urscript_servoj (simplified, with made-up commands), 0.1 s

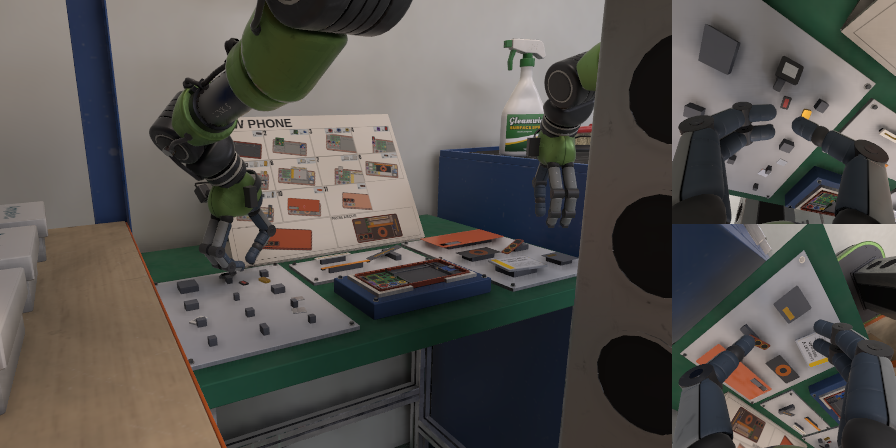R joints 13 -32 109 -17 -40 -153, 298 -291 87, 0 0 -100, -87 50 0, 65, tips 0 -42 146, 12 40 147, -12 40 147. L joints 14 -3 76 45 -71 86, 442 225 31, 2 -5 -100, 40 -91 5, 15, tips 0 17 129, 12 -16 131, -12 -16 130. Torso joints 824. Base. Camera -282 428 271, 87 -44 -23, -46 -89 -2
right: servoj([0.2230, -0.5572, 1.9068, -0.3018, -0.6945, -2.6725])
right: rq_move(124)
right: set_thumb([0.000, -0.042, 0.146])
right: set_index([0.012, 0.040, 0.147])
right: set_middle([-0.012, 0.040, 0.147])
left: servoj([0.2380, -0.0447, 1.3276, 0.7875, -1.2449, 1.4982])
left: rq_move(224)
left: set_thumb([0.000, 0.017, 0.129])
left: set_index([0.012, -0.016, 0.131])
left: set_middle([-0.012, -0.016, 0.130])
set_torso([0.824])
set_base([0.000, 0.000, 0.0000])

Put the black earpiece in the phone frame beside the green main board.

right: rq_move(123)
right: set_middle([-0.012, 0.040, 0.146])
left: servoj([0.2298, -0.0288, 1.2481, 0.8023, -1.1864, 1.4492])
left: rq_move(225)
left: set_thumb([0.000, 0.016, 0.129])
left: set_index([0.012, -0.016, 0.130])
left: set_middle([-0.012, -0.015, 0.130])
